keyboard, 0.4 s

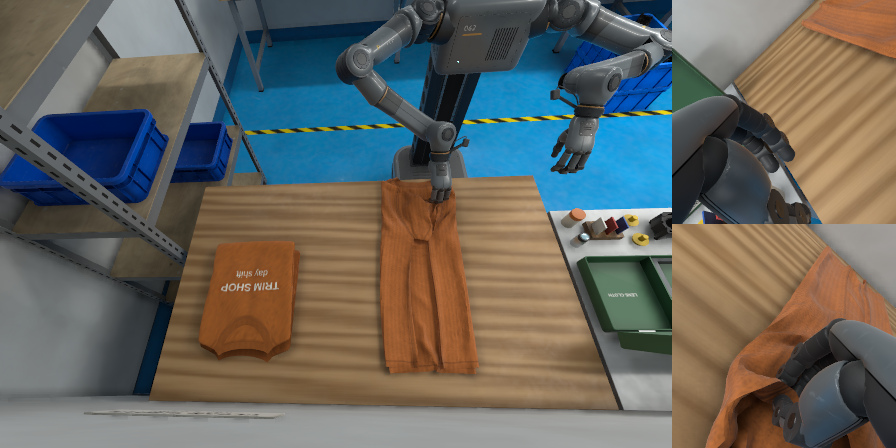R 299 939 618, 0 100 -4, -1 -4 -100, 0, tips 18 46 117, 25 60 122, 6 64 122, -14 66 121. L 610 766 608, -1 100 1, 18 0 98, 40, tips 17 -18 123, 26 -75 124, 6 -75 124, -15 -75 121. Base. Camera 957, -7 87 48, 100 8 0

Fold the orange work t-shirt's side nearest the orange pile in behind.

R> s5 k1 thumb 0 2 1 index 0 -5 -1 middle 0 -5 0 ring 0 -5 0 L> x1
